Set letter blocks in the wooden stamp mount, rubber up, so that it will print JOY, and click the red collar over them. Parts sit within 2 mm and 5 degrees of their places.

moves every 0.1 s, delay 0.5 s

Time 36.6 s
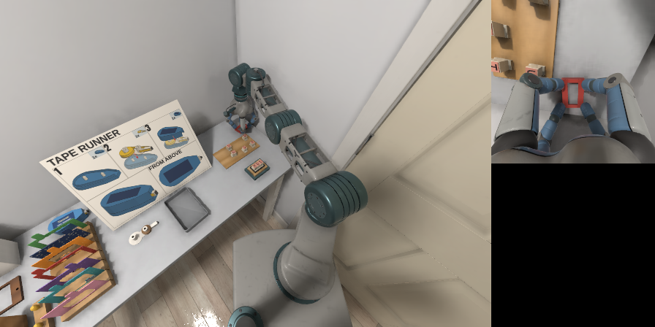C556 R493668424500600500490500600049t500465656i533500656m500533656r465500657e528612363

R503464490500501500500t500509497i486500495m500485494r516500494
R507471474498502499500t500510497i484500494m500484494r517500494
R513481459496504498500i483500493m500482493r518500493
R514491449495505498500t500511496i482500493m500481493r519500493
R515498445494505497500t500512496i481500493m500480492r521500492
R516501444494504497500t500513495i480500491m500479491r522500491
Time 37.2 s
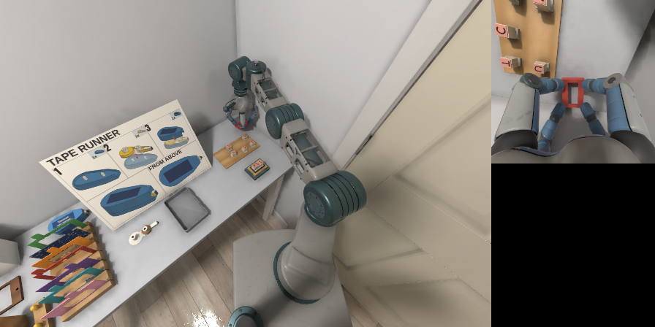C556 R493660423500600499490501600048t500466656i533500656m500533656r466500657e528603363

R515501444494504497500t500514495i478500491m500478491r523500491
R516501443494505497500m500476490r524500490
R515501445494505497500t500515494i476500490m500475489r525500489
R515501448494504497500t500516494i475500489m500474489r526500489
R513502455495504498500t500517493i474500488m500473487r527500487e512487474
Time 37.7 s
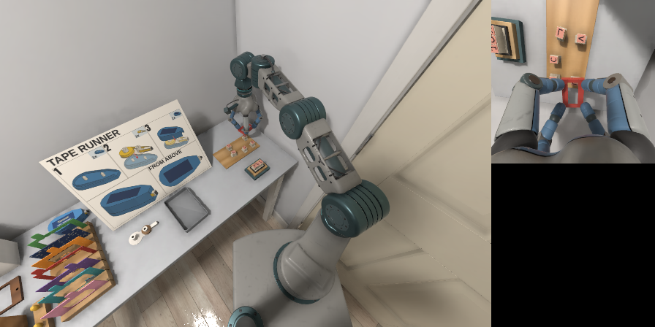C556 R499651402504600494497506600048t500466656i533500656m500533656r466500657e537591349

R510504464496503498500e508493480
R507507476496502498500
R503509487
R502508496
R501505499
